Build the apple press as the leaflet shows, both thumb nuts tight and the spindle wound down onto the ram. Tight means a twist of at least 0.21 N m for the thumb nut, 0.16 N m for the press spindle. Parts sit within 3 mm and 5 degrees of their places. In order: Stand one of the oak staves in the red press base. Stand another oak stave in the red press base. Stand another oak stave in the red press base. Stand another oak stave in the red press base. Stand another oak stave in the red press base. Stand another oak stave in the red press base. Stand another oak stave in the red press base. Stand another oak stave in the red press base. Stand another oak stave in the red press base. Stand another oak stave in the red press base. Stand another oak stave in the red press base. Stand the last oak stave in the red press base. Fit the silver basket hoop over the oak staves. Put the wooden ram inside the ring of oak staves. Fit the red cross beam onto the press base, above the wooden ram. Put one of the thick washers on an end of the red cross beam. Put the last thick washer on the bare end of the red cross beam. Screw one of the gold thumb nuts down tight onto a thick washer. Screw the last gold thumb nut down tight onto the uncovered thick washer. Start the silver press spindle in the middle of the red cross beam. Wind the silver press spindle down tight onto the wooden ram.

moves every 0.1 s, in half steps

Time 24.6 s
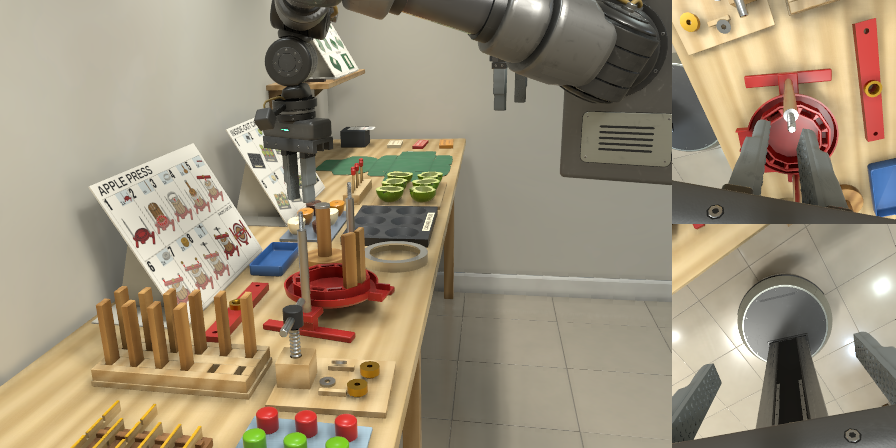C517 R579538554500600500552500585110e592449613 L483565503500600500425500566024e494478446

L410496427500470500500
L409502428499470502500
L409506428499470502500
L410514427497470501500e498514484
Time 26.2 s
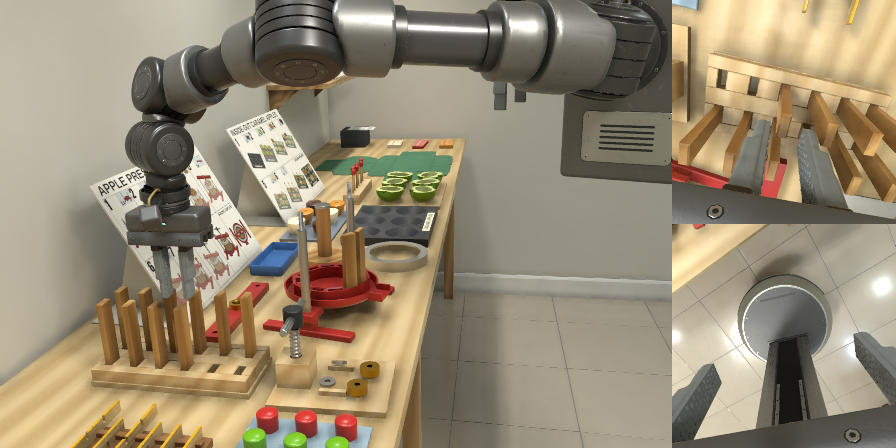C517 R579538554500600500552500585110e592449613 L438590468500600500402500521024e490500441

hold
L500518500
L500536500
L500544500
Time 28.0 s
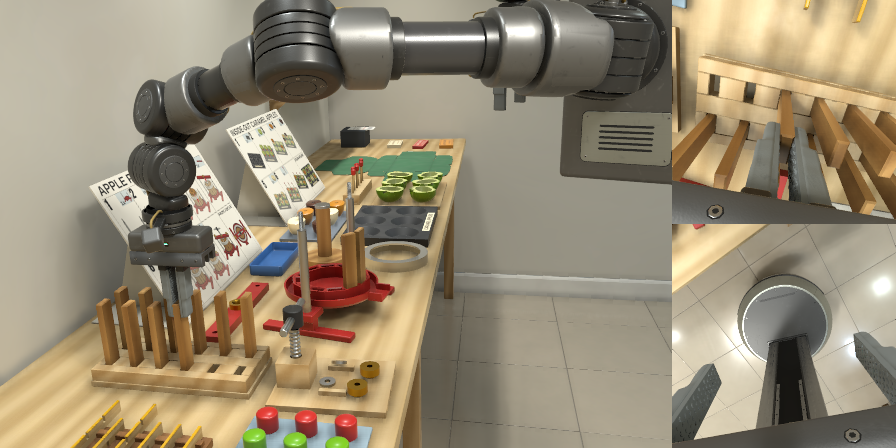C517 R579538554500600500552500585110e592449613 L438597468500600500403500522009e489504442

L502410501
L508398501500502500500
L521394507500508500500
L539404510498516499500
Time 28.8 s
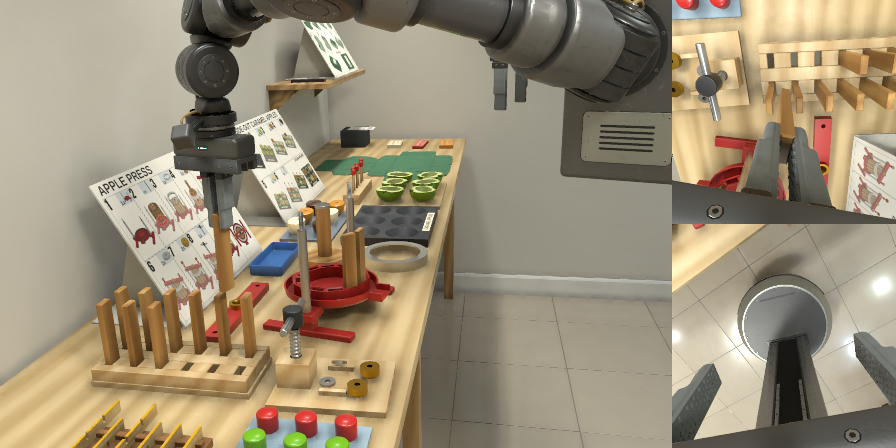C517 R580538554500600500552500585110e592449613 L458565473499600500414499551009e496483429

L601498543501550498500
L595500553501552498500
L587500566501552498500
L580498578499554497500e491480546
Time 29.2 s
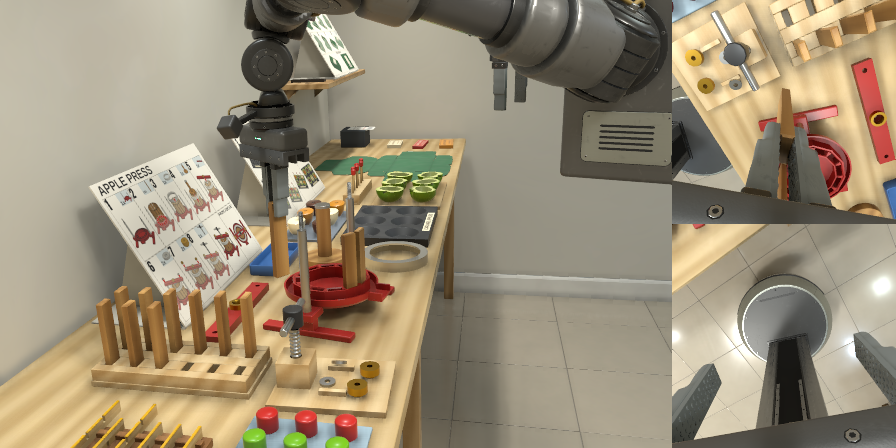C517 R579538554500600500552500585110e592449613 L475565483499600500435499576009e497481428

L570498586499552497500e488478564
L562500594501552498500e488480580
L553510599501550498500e486488590
L544522595501546498500
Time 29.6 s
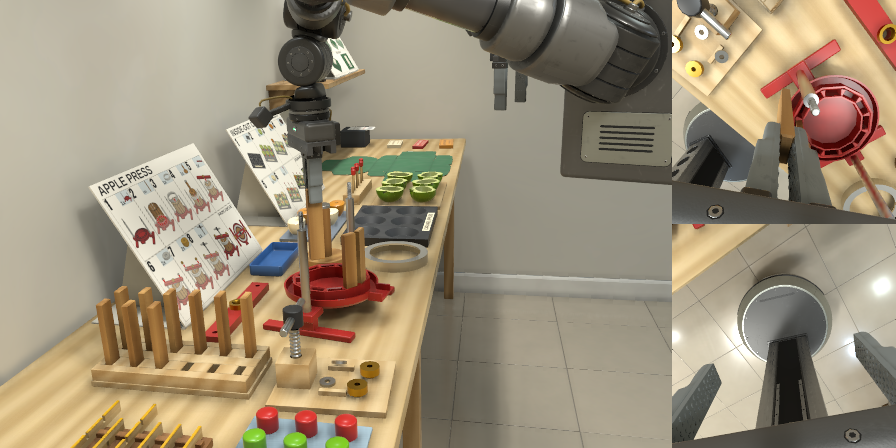C517 R579538554500600500552500585110e592449613 L489566504500600499470501595009e495477444

L535548580500538500500
L527570564502530501500
L516576535502516501500
L506566516503506499500
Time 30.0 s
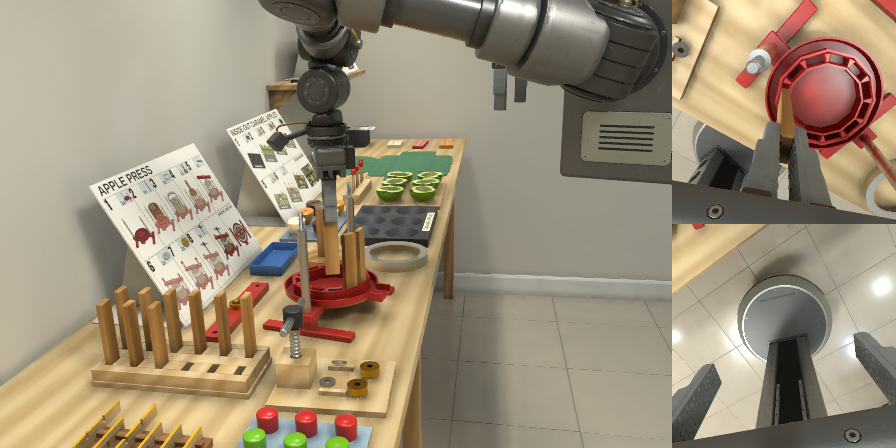C517 R579538554500600500552500585110e592449613 L494579515500600499488501599009e492483459

L503538503
L501512498500500500500
L501500498
hold
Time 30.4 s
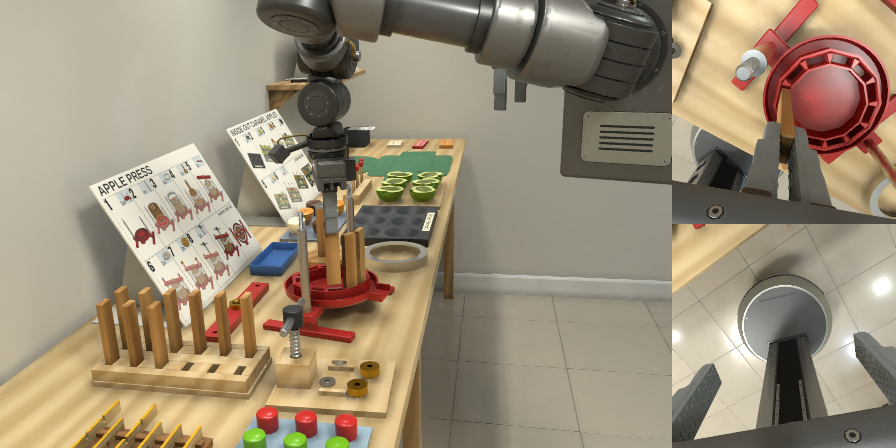C517 R579538554500600500552500585110e592449613 L494582515500600500488500599009e491487460

hold
L500512500
L500524500
L502528501500502500500
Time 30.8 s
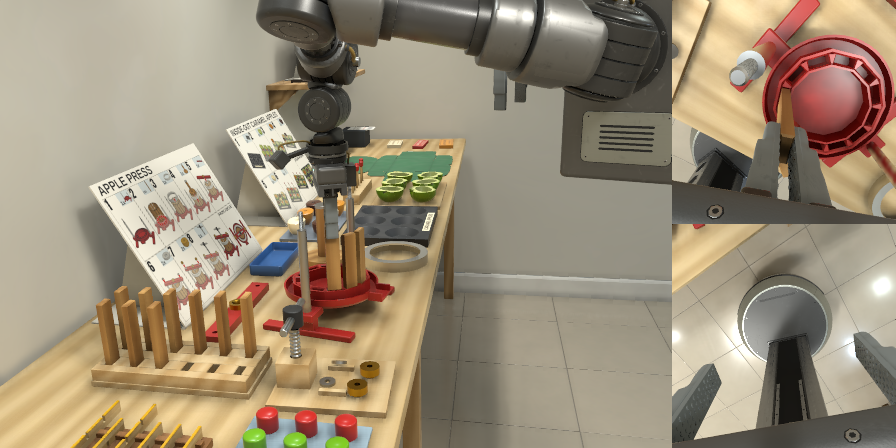C517 R579538554500600500552500585110e592449613 L494585515500600500488500599009e490488461

L502524501
L500524500
L500522500
L500514500
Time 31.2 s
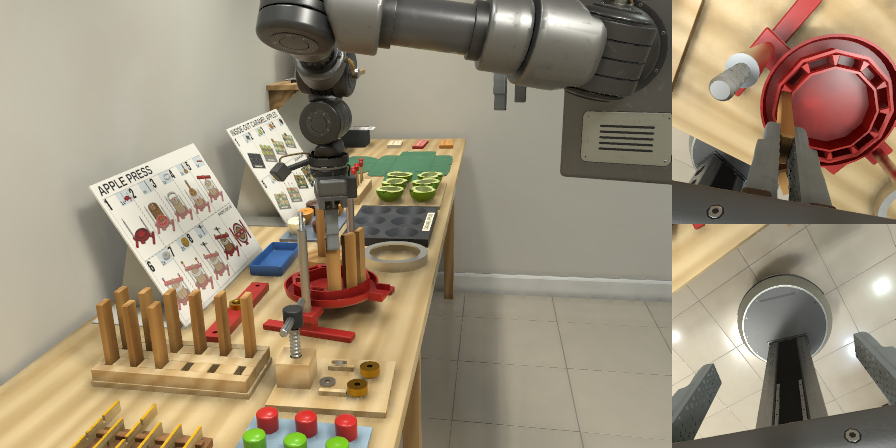C517 R579538554500600500552500585110e592449613 L494590515500600500489500599009e489492462

hold
hold
L500502500500500500515
hold
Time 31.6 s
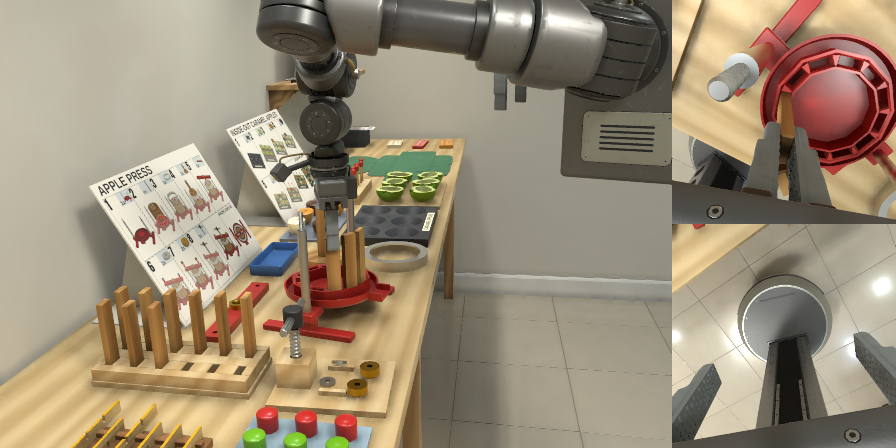C517 R579538554500600500552500585110e592449613 L494590515500600500489500599016e489492462

hold
hold
hold
hold
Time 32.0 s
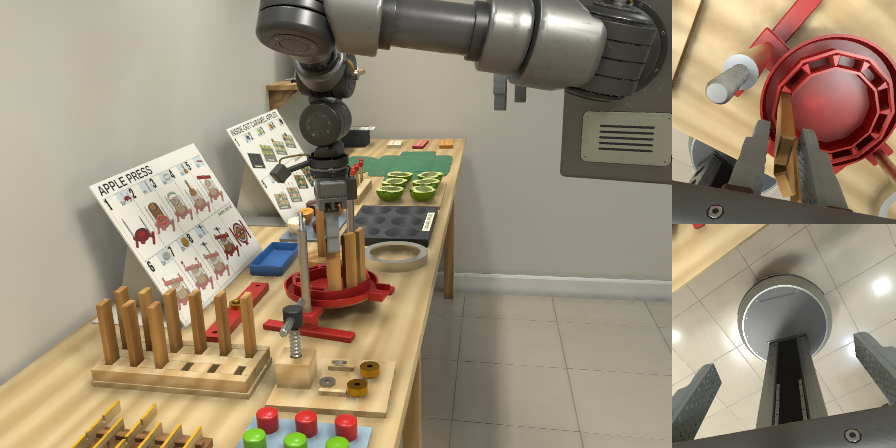C517 R579538554500600500552500585110e592449613 L494591515500600500489500599024e489492462

hold
hold
hold
L500470500
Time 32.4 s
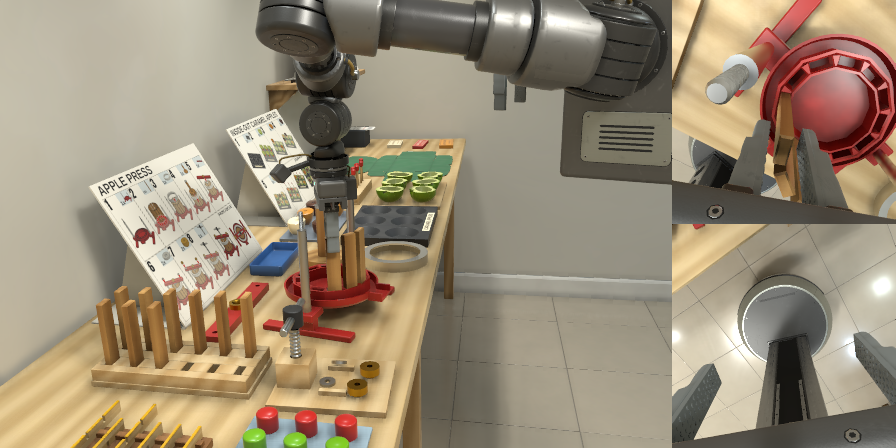C517 R579538554500600500552500585110e592449613 L494590515500600500489500599024e489492462

L501438498500498500500
L497416481500492500500
L492418457500486500500
L483444428500476500500
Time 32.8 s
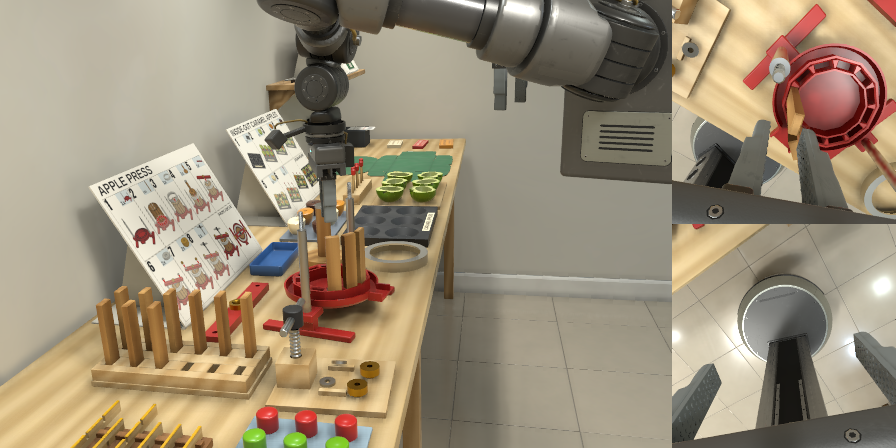C517 R580538554500600500552500585110e592449613 L493574510500600500482500598024e491484455

L476474403500468500500
L471494390500462500500e518506392
L467500388500460500500e523508395
L460500394498458499500
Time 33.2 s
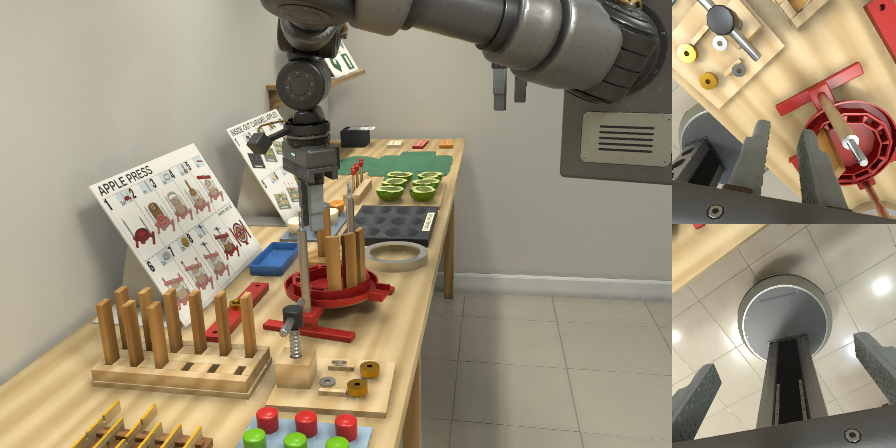C517 R579538554500600500552500585110e592450613 L487573487500600500456500590024e495484433

L450500403498458499500
L433500413498454499500
L417500425500450500500
L404500446500452500500
